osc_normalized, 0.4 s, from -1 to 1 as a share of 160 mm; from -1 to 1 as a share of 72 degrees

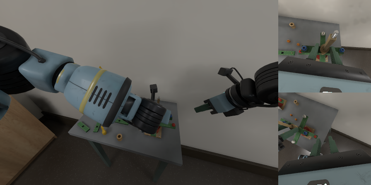R 464 -254 1014, 46 20 -87, 39 -92 0, 26. L 495 -83 959, 65 -27 -71, -39 -92 0, 38. Base. Head 0 38. Camera 210 -1 1298, 78 0 -62, 0 -100 0

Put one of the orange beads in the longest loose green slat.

[0.000, 0.000, 0.000, 0.000, 0.000, 0.000, 0.52, -0.117, 0.285, 0.168, 0.013, 0.025, 0.000, 0.37, 0.000, 0.000, 0.000, 0.000, 0.000]
